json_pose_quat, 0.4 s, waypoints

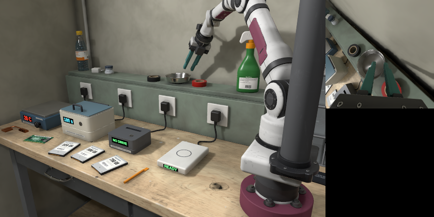R 467 -403 256, 53 -21 -82, -72 -63 -30, 22. Camera -91 629 470, 53 -78 -33, -83 -56 -3
{"arm": {"position": [0.467, -0.403, 0.256], "rotation": [0.025, -0.852, 0.429, -0.299], "gripper": 0.022}}

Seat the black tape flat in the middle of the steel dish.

{"arm": {"position": [0.523, -0.381, 0.262], "rotation": [-0.007, -0.890, 0.328, -0.317], "gripper": 0.080}}
